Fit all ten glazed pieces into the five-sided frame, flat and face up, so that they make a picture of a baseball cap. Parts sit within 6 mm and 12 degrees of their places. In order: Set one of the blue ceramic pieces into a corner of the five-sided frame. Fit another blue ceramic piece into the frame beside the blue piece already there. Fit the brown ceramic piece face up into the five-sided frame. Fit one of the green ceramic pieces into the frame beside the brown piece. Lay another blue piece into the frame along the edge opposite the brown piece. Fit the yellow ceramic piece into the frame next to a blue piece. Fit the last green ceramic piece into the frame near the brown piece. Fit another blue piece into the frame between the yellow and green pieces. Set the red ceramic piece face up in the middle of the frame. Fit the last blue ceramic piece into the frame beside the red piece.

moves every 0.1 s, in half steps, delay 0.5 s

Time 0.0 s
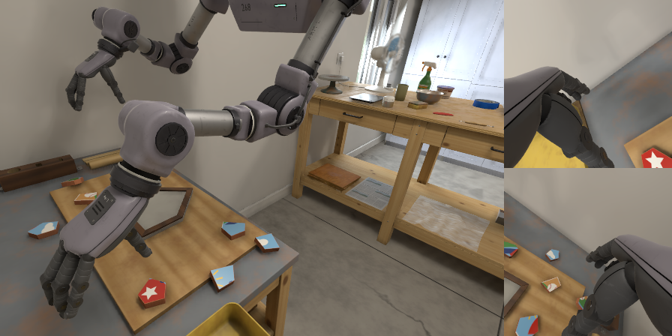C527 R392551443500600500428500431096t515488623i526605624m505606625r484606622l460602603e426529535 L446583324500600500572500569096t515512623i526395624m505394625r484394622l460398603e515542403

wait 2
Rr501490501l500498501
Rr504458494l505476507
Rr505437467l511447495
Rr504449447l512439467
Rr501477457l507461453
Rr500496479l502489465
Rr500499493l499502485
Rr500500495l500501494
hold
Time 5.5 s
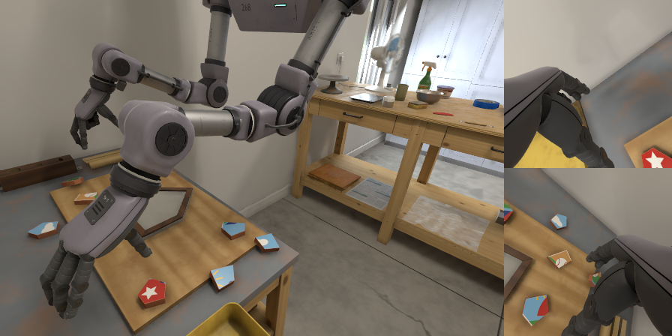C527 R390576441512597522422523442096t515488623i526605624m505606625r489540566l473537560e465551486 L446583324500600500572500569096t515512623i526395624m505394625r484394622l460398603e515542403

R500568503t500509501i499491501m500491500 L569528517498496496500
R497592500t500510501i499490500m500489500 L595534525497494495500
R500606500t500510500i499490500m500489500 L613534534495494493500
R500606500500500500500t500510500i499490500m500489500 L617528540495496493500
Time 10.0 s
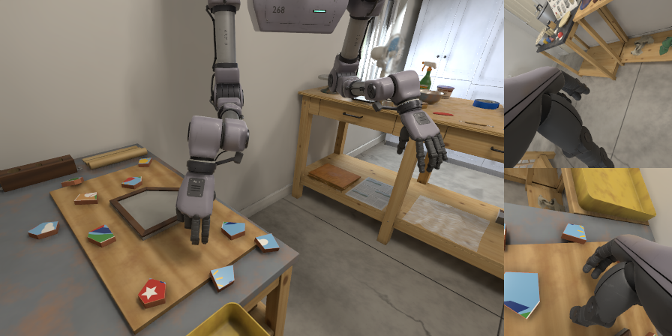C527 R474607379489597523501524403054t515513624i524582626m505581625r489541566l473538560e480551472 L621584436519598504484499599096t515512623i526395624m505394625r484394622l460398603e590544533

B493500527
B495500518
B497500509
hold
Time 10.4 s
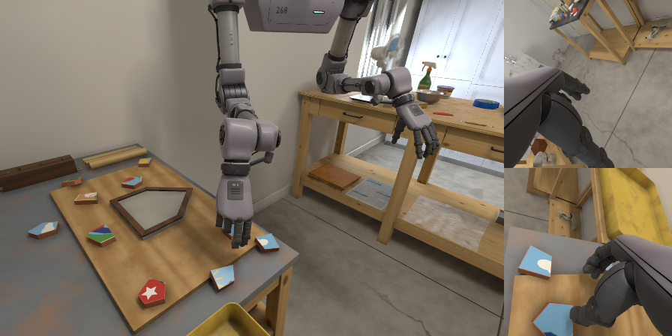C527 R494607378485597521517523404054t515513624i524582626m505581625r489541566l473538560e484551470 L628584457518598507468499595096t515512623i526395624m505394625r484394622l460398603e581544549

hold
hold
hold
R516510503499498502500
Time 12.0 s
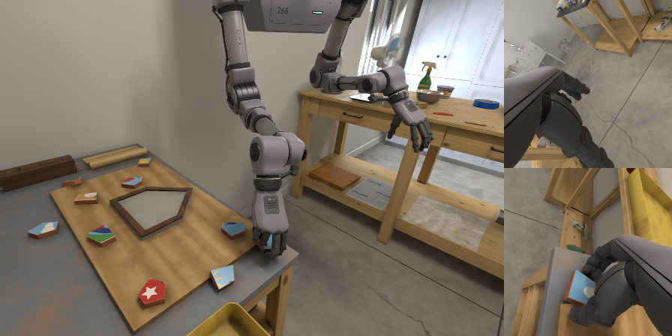C527 R511618380483597518528522406054t515513624i524582626m505581625r489541566l473538560e493551470 L631584468517598508461499592096t515512623i526395624m505394625r484394622l460398603e576544557

Rt500505500i500495500m500495500
Rt500508500i499492500m500492500
Rt500510500i499490500m500490500
Rt500511500i499489500m500489500
Rt500502499i500499499m500500499
Rt500507499i500498499m500499499r500500498l500500498
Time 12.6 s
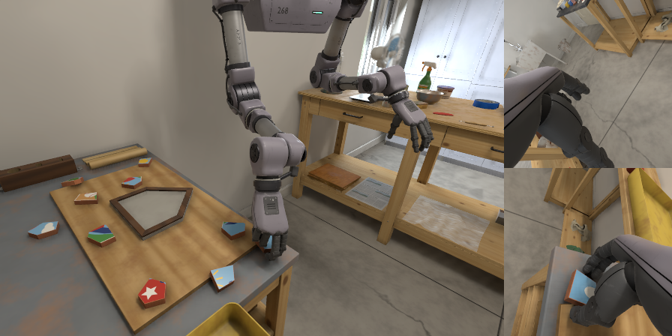C527 R511618380483597517528522406051t515514624i523580626m505579625r489541566l473538560e493551470 L631584468517598508461499592096t515512623i526395624m505394625r484394622l460398603e576544557

Rt501512497i500497498m500498498r500500497
Rt501510498m500496499l500500497
R500496500t501511498i499493499m500494499r500500497
R500490500r500500497l500500498
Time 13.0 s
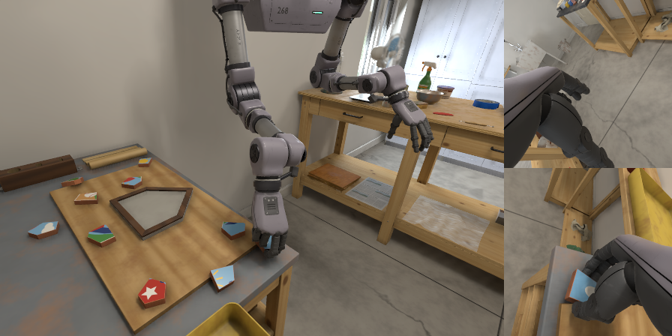C527 R511618380483597518528522406038t515519625i523572626m505572626r489541566l473538560e493551470 L631584468517598508461499592096t515512623i526395624m505394625r484394622l460398603e576544557

R500484500l500500498
R500478500r500500497l500500498
R496466502500498500500
R485458506500492500500r500501497l500501498
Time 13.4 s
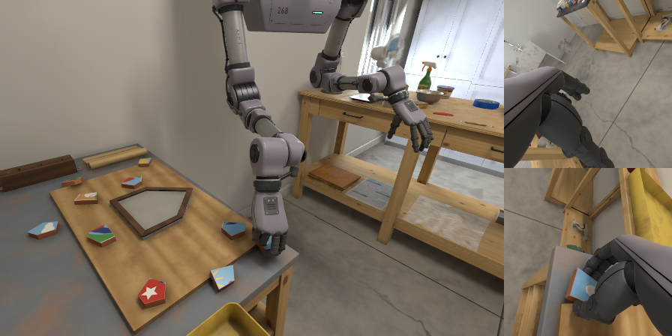C527 R511618380483597518528522406037t515521624i523574625m505573625r489541563l473538557e493551470 L631584468517598508461499592096t515512623i526395624m505394625r484394622l460398603e576544557

R456462516498478499500
R426470528495460496500
R396484540497446495500m500494498r500501498l500501498
R378494546496434492500
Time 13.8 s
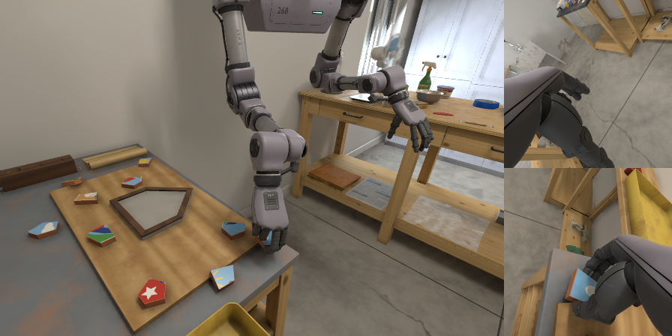C527 R511614380483597517528522406037t515521624i523573625m505573625r489541560l473538555e493551471 L631584468517598508461499592096t515512623i526395624m505394625r484394622l460398603e576544557

R369498549498430490500
R369500549500430490500
R372500548500430490500
R373500547500434490500
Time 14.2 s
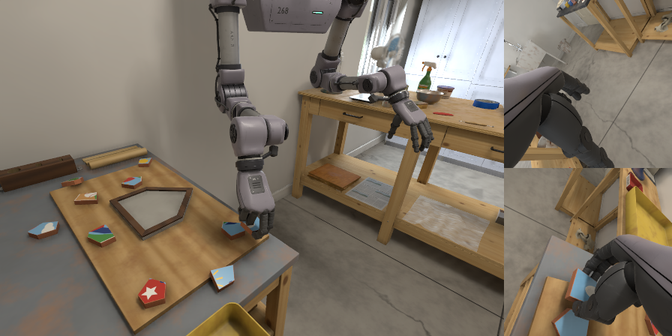C527 R496607385481598510553519417037t515521624i523573625m505573625r488542557l472539553e474552478 L631584468517598508461499592096t515512623i526395624m505394625r484394622l460398603e576544557

R373500547503434490500
R377498542505438491500
R376498539505438491500
R378500540505438494500
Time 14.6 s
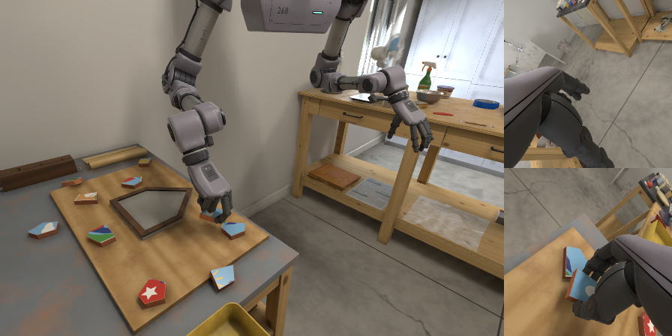C527 R469607396485599499588513455037t515521624i523573625m505572625r488542556l472540551e430536479 L631584468517598508461499592096t515512623i526395624m505394625r484394622l460398603e576544557

R372500541506434492500
R371502543508434493500
R386510537507440495500
R408518531507452498500
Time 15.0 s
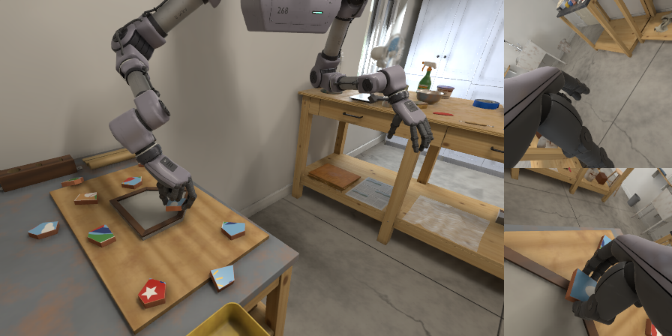C527 R446607404491600496600508495037t515521624i523573625m505572625r488542556l472540551e410515472 L631584468517598508461499592096t515512623i526395624m505394625r484394622l460398603e576544557

R443518521506470499500
R473512509504486501500
R489508504
hold
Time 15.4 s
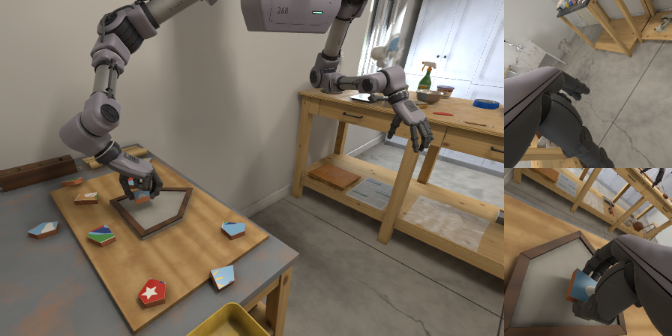C527 R420607414499600497591502542037t515521624i523573625m505572625r488542556l472540551e406507464 L631584468517598508461499592096t515512623i526395624m505394625r484394622l460398603e576544557

hold
hold
hold
R497500503500498500500
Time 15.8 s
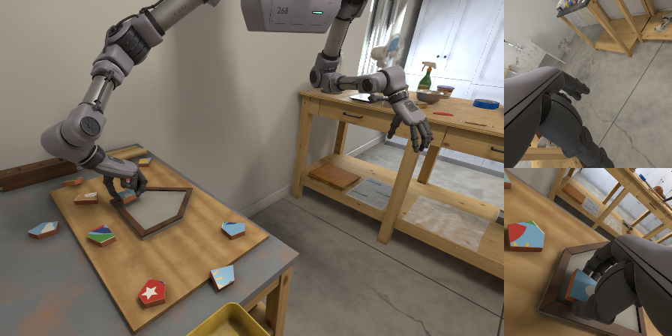C527 R410610417501600500581499559037t515521624i523573625m505572625r488542556l472540551e411514461 L631584468517598508461499592096t515512623i526395624m505394625r484394622l460398603e576544557

R495500506500496500500
R496504505
R499508502
R503510500
R500510500
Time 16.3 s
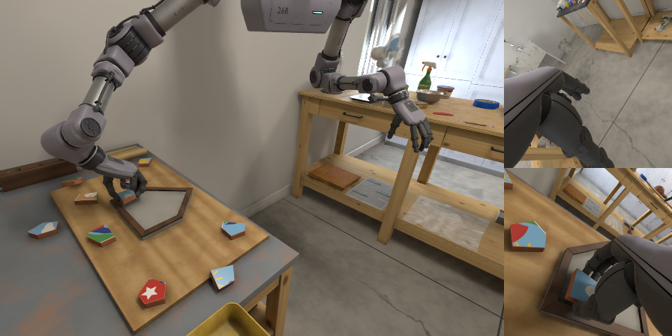C527 R410610418500600500581500559037t515521624i523573625m505572625r488542556l472540551e411514461 L631584468517598508461499592096t515512623i526395624m505394625r484394622l460398603e576544557

R500510500
R500508500
R498504499
R500500500
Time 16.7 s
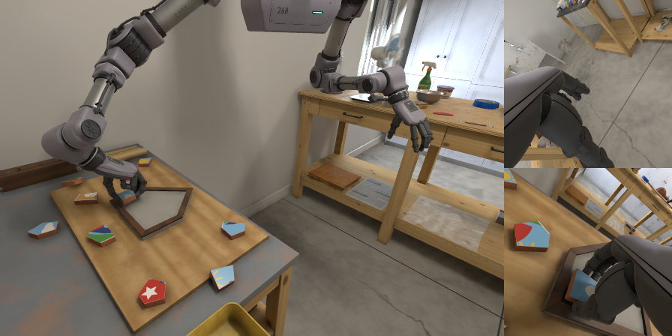C527 R409612418500600500580500560037t515521624i523573625m505572625r488542556l472540551e411515461 L631584468517598508461499592096t515512623i526395624m505394625r484394622l460398603e576544557

hold
hold
hold
hold
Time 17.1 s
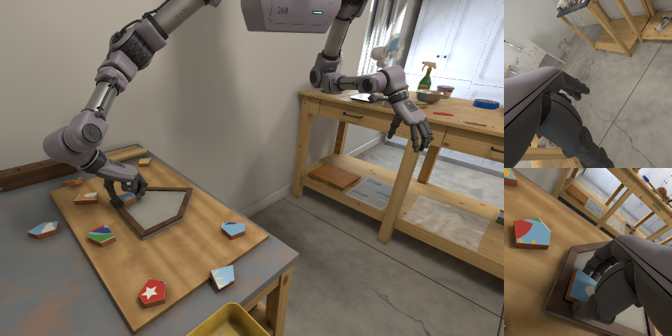C527 R409613418500600500580500560037t515521624i523573625m505572625r488542556l472540551e413517461 L631584468517598508461499592096t515512623i526395624m505394625r484394622l460398603e576544557

hold
R500502500
R497502500
R500500500
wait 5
R500502500t501510498i500495499m500495499
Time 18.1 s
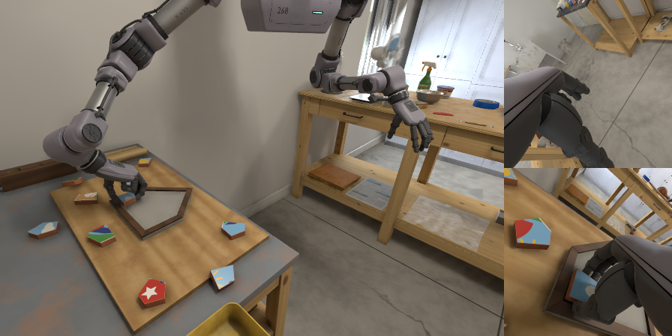C527 R409613418500600500580500560037t515521624i523573625m505572625r488542556l472540551e413517461 L631584468517598508461499592096t515512623i526395624m505394625r484394622l460398603e576544557

Rt501505500i500498500m500498500
Rt500499500i500501500m500501500
hold
Rt500499500
Rt500499500i500501500m500501500
Rt500497500i500502500m500502500
Ri500502500
Rt500496500
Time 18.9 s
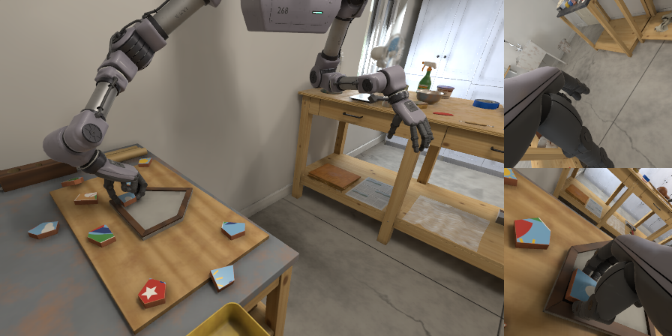C527 R409613418500600500580500560039t515520624i523574626m505573626r488542556l472540551e413517461 L631584468517598508461499592096t515512623i526395624m505394625r484394622l460398603e576544557

R499498502
R499490502
R500478500t500499500r500499502l500499502
R500470500t500501500r500499505l500499504
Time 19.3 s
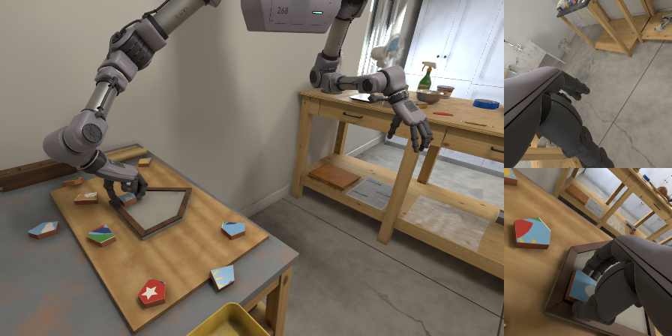C527 R409613418500600500580500560041t515519624i523576625m505575625r488542556l472540551e413517461 L631584468517598508461499592096t515512623i526395624m505394625r484394622l460398603e576544557

R498468499r500497506l501498505
R500470500r500498506l500499505
R500480500r500499505l500499504
Rr500500504
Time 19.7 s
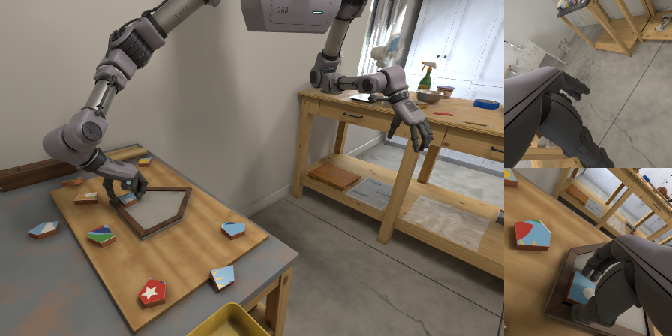C527 R409612419500600500580500560046t515516624i523577625m505576625r488542556l472540551e412516461 L631584468517598508461499592096t515512623i526395624m505394625r484394622l460398603e576544557

hold
Rl500500501
R502500501i500501500m500501500
R514500496500502500500t500496500i500504500m500505500
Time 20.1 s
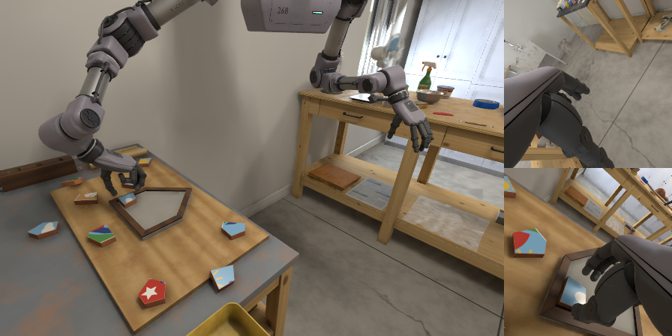C527 R409605418500600500580500561045t515517624i523577625m505576625r489540563l473538558e407507462 L631584468517598508461499592096t515512623i526395624m505394625r484394622l460398603e576544557

R530500488500506500500t500493500i501507500m500508500
R560502476498514499500t500490500i501510500m500510500
R590502465498522499500t500489500i501511500m500511500
R609502457500526500500t500491500
R620502453500528500500
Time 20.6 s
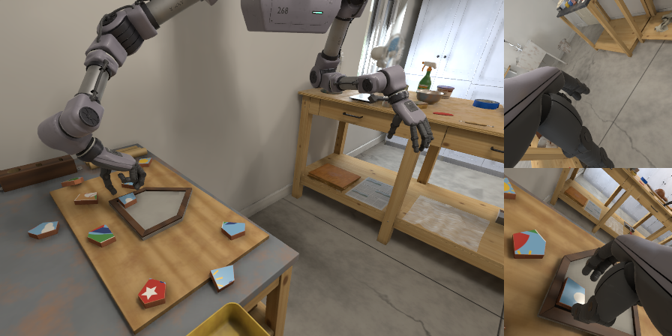C527 R409605418500600500580500560045t515517624i523577625m505576625r489540566l473537559e406507462 L631584468517598508461499592096t515512623i526395624m505394625r484394622l460398603e576544557

R619500454500528500500
R620500453498530499500
R620502453498530499500
R619502454498528499500
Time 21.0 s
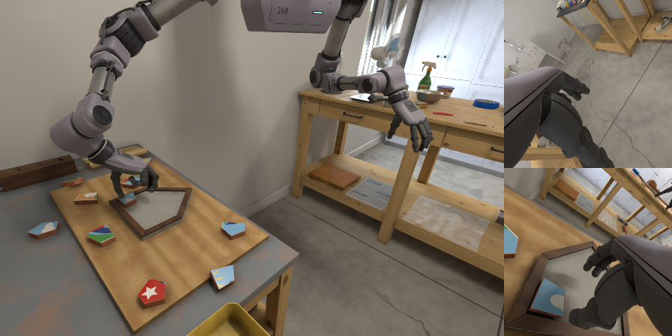C527 R421605414500600500585500552065t515507624i524587626m505587625r489540566l473537560e408510462 L631584468517598508461499592096t515512623i526395624m505394625r484394622l460398603e576544557

R623502452500528500500
R620502453500528500500
R606502457498526499500
R587504465498522499500
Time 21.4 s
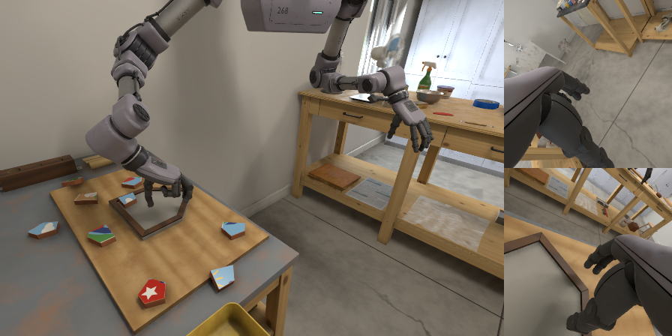C527 R450605402500600500595500530075t515502624i525591626m505591625r489540566l473537560e419525463 L631584468517598508461499592096t515512623i526395624m505394625r484394622l460398603e576544557

R560506476500516500500
R532506489
hold
R500500500
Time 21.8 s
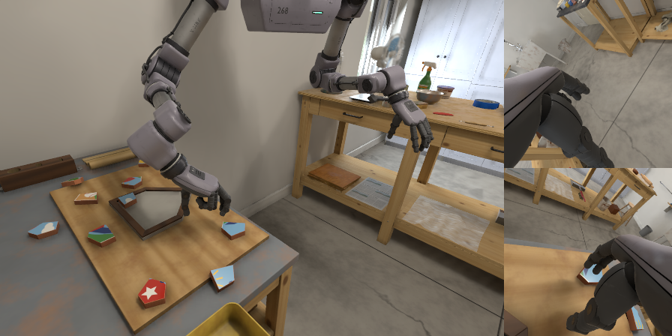C527 R477606392500600500600500510075t515502624i525591626m505591625r489540566l473537560e438539462 L631584468518598508461499592096t515512623i526395624m505394625r484394622l460398603e576544557

R500500500
hold
hold
R502506507
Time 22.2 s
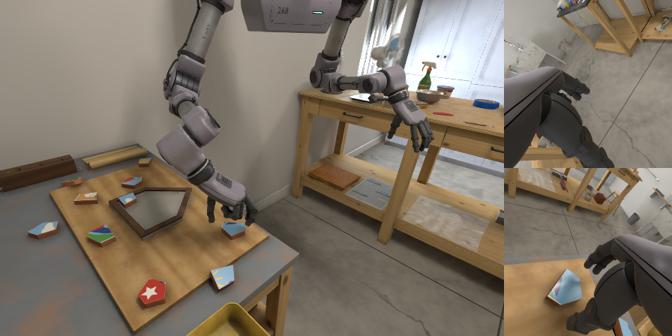C527 R487607387500600500600500500075t515502624i525591626m505591625r489540566l473537560e446543461 L631584468517598508461499592096t515512623i526395624m505394625r484394622l460398603e576544557

R505512517500502500500
R507520523
R507528523
R505532517
R502530507
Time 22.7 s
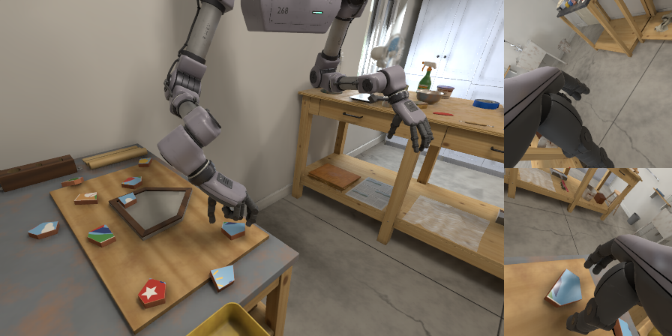C527 R488607387500600500600500500075t515502624i525591626m505591625r489540566l473537560e447543461 L631584468517598508461499592096t515512623i526395624m505394625r484394622l460398603e576544557

R500522500
R500514500
R500508500
hold
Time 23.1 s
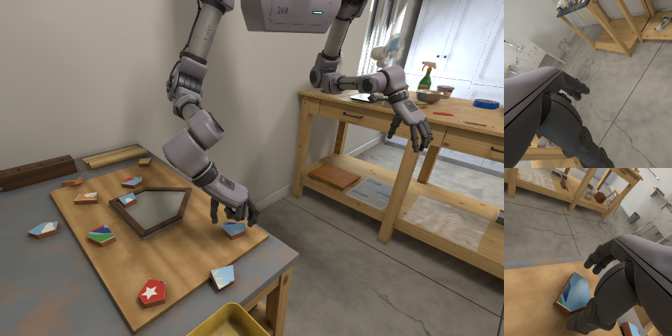C527 R489612392500600500600500500075t515502624i525591626m505591625r489540566l473537560e449545465 L631584468517598508461499592096t515512623i526395624m505394625r484394622l460398603e576544557

hold
hold
Rt500502500m500499500
Rt500505500i500496500m500496500
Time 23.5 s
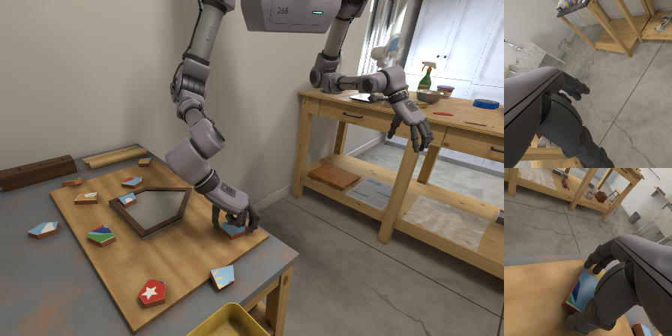C527 R489616392500600500600500500075t515502624i525591626m505591625r489540566l473537560e450546465 L631584468517598508461499592096t515512623i526395624m505394625r484394622l460398603e576544557

Rt500508500i499493500m500492500
Rt500510500i499490500m500490500
Rt500511500i499489500m500489500
Rt500502500i500501500m500500499
Rt501507500i500501500m500500499r500501498l500500498
Rt501512500i500498500m500498499r500500497
